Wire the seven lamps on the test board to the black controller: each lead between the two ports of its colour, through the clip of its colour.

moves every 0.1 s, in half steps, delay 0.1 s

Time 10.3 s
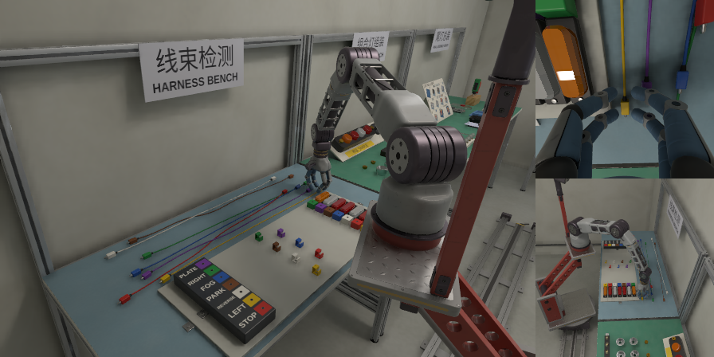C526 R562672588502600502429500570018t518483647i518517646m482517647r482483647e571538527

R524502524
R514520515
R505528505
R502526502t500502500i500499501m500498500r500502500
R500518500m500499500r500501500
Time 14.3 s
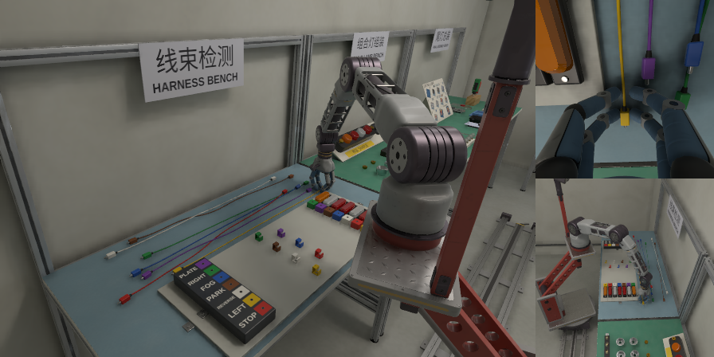C526 R567677594502600502428499569011t518487646i518514646m482514647r482486647e574545529

Rt500504501i500496501
Rt500504501i500496501
Rt500504500i500496500r500501500
Rt500506500i500494500
Rt500506500i500494500
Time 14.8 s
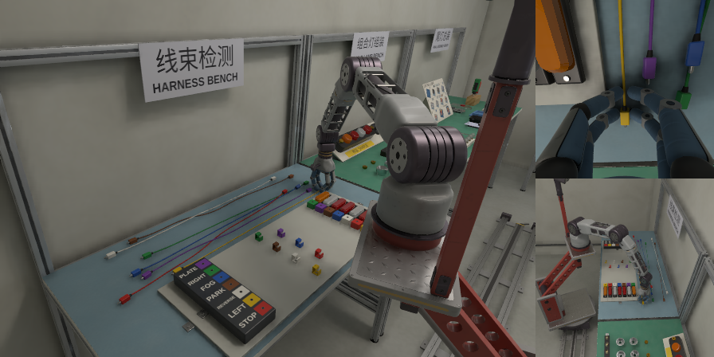C526 R567676594502600502428500569004t519491647i518511647m482515647r482485647e575545529

Ri500495500m500499500
Rt500507499i500494500
Ri500493499
Ri500492499
Rt500521489i500473485m500475488r500525488
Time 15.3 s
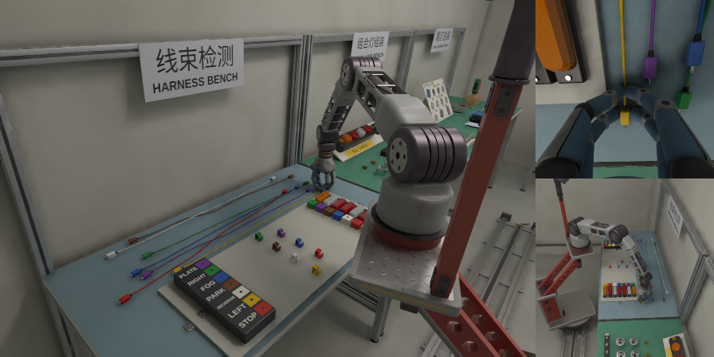C526 R567676594502600502428500569000t519493648i518507648m482514647r482485647e575545529

Rt500536474i500454462m500455468r500545468
Rt499546459i500446439m500446447r500554448
Rt499542462i500448442m500447448
Rm500447449r500553449
Rm500448450r500553450
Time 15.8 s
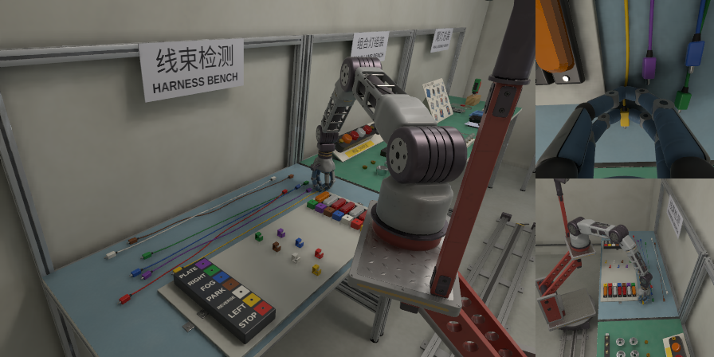C526 R567677594502600502428500569000t519497646i518505646m482511645r482488645e575545529

R500510498
R506494503498500502500
R513474508495500505500
R522444514486500512500
R526422513476500522500
R528414505468500531500
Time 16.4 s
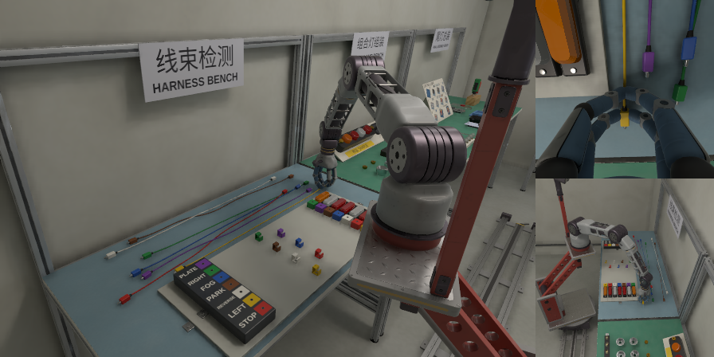C526 R569671595498600497428500569000t518496646i518505646m482511645r482488645e578544529

R525414494463500538500
R523418486459500540500
R524422480456500541500
R529426462456500541500
R536430443458500542500
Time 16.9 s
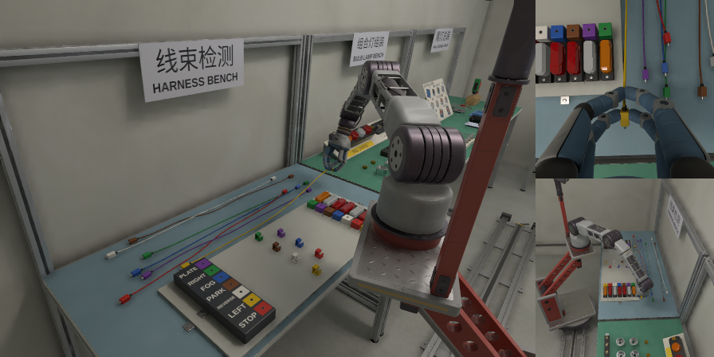C526 R575650592468589466428500569000t518497646i518505646m482511645r482488645e592549531

R543444414464500534500
R549462389469500529500
R550476373476500522500
R551486369481500517500t500541463i500448443
R549490366484498513500t500538468i500451451m500451457r500550457
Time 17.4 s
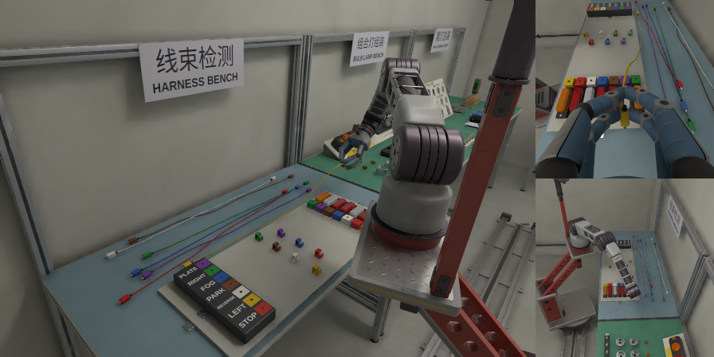C526 R585637569446563444428500569000t518497646i518505646m482511645r482488645e606543528

R551492367485498514500t500533475i500456461m500456466r500545466
R551494367485498514500t500527480i500462469m500461474r500539474
R549498366484498513500t500521486i500470478m500469482r500532482
R534518372476498520500t500514490i500478485m500477488r500524488
R516544383471498528500t500508495i500488493m500486494r500515494
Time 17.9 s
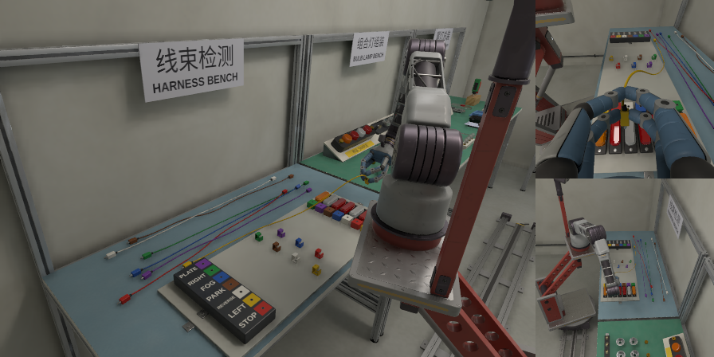C526 R598635534439548437428500569000t518496646i518505646m482511646r482488646e619530520

R495566412467498529500t500500499i500498499m500495499r500505499
R479572444469498527500t500500499i500499500m500495499
R475566469476500522500
R481552479481500517500
R488538486486500512500
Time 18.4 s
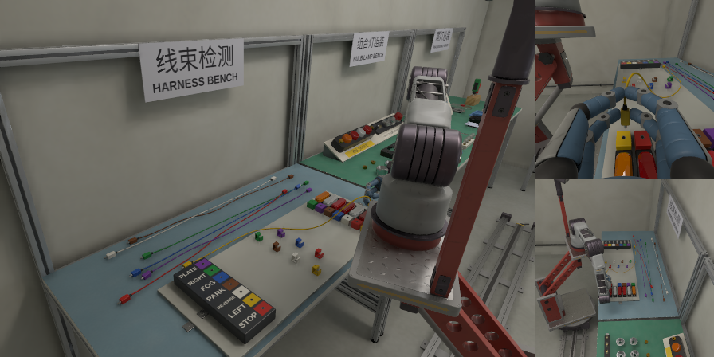C526 R597649514432516428427500569000t518493645i518507646m482513647r482487647e626552524

R490532490490500509500
R493518493495500505500
hold
R500500500
hold
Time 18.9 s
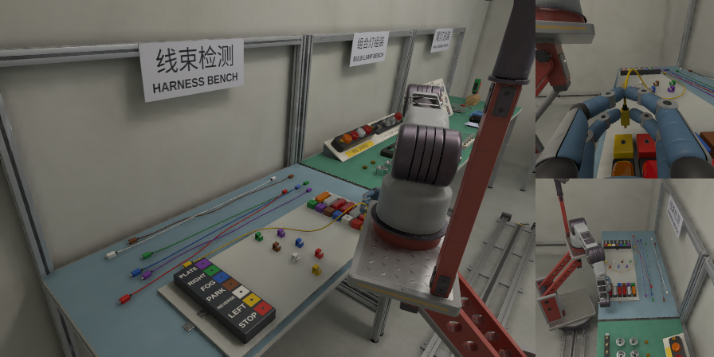C526 R594655512432505427427500568000t518493645i518507646m482513647r482487647e626564526

Ri500497499
hold
R506508503t500503499
R510516504
R511522506
R511522506
R508518503
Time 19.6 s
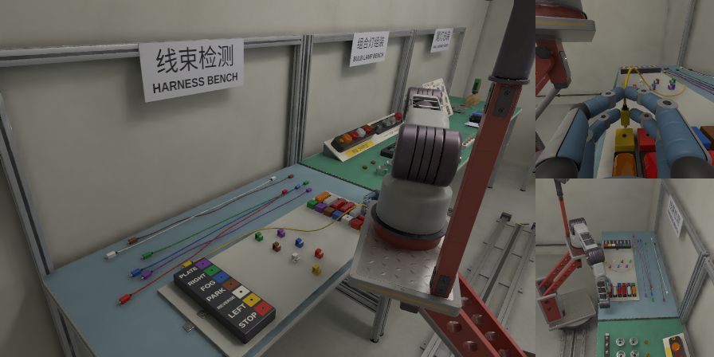C526 R596658513432505427427500569000t518494645i518507646m482513647r482487647e627567526

R502512498
R498508498
R498506498
R498506498
R500506500
